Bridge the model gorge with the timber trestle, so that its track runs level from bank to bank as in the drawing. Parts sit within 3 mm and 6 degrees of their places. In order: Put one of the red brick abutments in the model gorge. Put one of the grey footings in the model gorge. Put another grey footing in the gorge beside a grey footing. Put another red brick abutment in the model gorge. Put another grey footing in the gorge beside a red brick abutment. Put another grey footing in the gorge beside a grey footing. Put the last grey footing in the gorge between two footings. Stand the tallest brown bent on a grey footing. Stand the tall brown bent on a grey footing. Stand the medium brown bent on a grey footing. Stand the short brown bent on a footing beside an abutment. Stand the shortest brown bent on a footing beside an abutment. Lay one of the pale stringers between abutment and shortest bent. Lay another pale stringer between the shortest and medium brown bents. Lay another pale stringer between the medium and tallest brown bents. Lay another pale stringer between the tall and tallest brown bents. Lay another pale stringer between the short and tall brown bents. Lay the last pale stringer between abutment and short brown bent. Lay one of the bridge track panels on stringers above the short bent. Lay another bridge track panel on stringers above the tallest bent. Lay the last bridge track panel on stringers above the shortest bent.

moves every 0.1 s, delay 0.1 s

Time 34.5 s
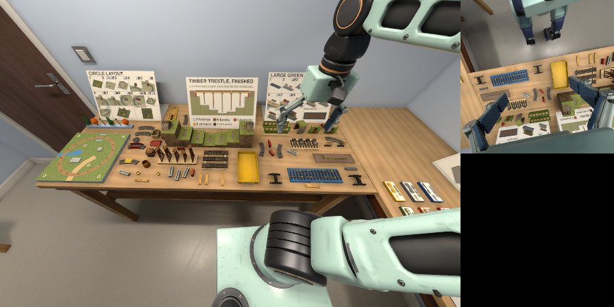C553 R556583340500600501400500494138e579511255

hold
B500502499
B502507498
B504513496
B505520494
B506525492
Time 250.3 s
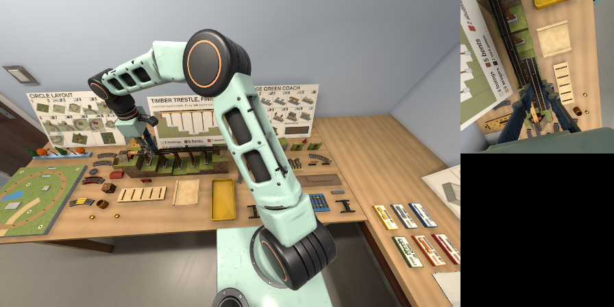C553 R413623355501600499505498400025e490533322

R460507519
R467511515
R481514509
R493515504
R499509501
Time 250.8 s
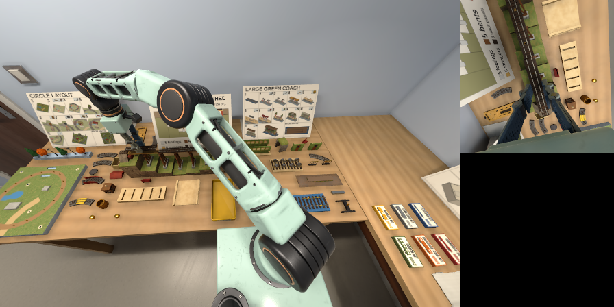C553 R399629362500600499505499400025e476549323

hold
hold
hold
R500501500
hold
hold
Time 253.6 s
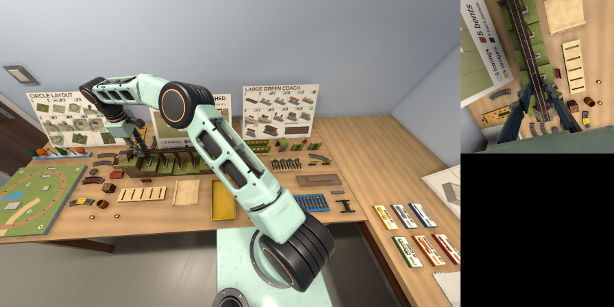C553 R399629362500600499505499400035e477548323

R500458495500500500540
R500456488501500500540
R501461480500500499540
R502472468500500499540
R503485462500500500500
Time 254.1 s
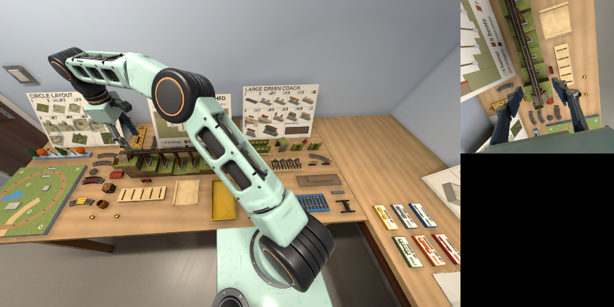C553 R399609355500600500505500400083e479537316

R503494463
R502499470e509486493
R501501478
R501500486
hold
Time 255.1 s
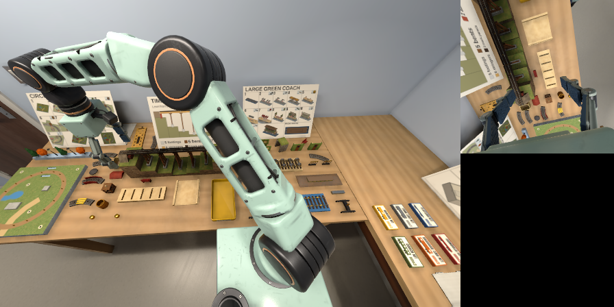C553 R400607337500600500505500400110e484528312

hold
hold
hold
hold
hold
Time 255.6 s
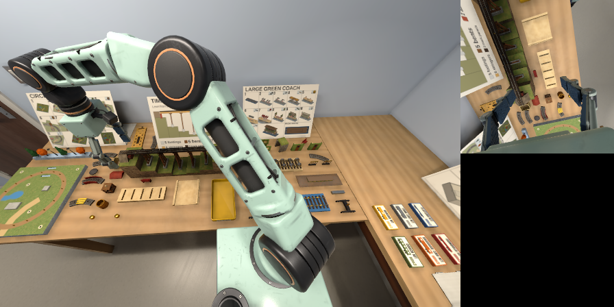C553 R400607337500600500505500400110e484529312

done
